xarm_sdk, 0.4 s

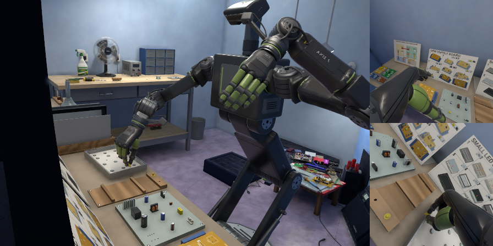R 530 -77 59, 2 -4 -100, 94 33 1, 0, tips 15 37 124, 16 55 125, 7 45 64, -10 41 58, -22 41 53. L 438 329 387, 36 -42 -83, -76 -65 1, 96, tips 15 12 123, 21 -106 124, 4 -106 125, -13 -107 122, -28 -104 102. Base. Camera 919 828 513, -55 -78 -29, -82 56 5
right.set_servo_cartesian([529.7, -77.0, 58.6, 179.7, 2.8, 109.2])
right.set_gripper_position(0)
right.move_thumb(15.2, 37.2, 123.7)
right.move_index(16.5, 55.0, 125.3)
right.move_middle(6.5, 44.5, 64.4)
right.move_ring(-10.1, 41.2, 57.9)
right.move_little(-21.6, 40.9, 52.6)
left.set_servo_cartesian([437.9, 329.3, 387.4, 179.5, -33.4, -49.0])
left.set_gripper_position(850)
left.move_thumb(15.0, 12.0, 123.1)
left.move_index(21.1, -105.7, 124.2)
left.move_middle(4.0, -106.2, 125.3)
left.move_ring(-12.5, -106.9, 121.5)
left.move_little(-28.1, -104.4, 102.2)
base.move(0.0, 0.0, 0.0)

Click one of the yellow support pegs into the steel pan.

right.set_servo_cartesian([538.0, -129.0, 66.9, 178.8, 18.1, 113.5])
right.set_gripper_position(1)
right.move_thumb(16.1, 43.6, 121.8)
right.move_index(17.3, 49.4, 123.5)
right.move_middle(6.5, 44.5, 64.6)
right.move_ring(-10.4, 41.0, 58.3)
right.move_little(-21.1, 40.9, 52.4)
left.set_servo_cartesian([437.9, 329.1, 387.5, 179.6, -33.4, -49.0])
